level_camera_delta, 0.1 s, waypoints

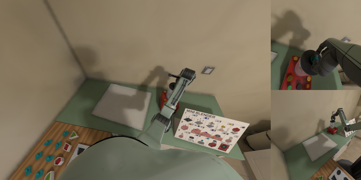R 368 588 559, -1 100 3, 52 -2 86, 2, tips 23 41 128, 27 69 130, 8 54 76, -14 52 67. Base. Head -29 49. Camera 893, 0 76 65, 100 0 0

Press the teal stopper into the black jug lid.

R500507500500500500498t501500500i499500500m500500501r500499500 B500500500 E501500
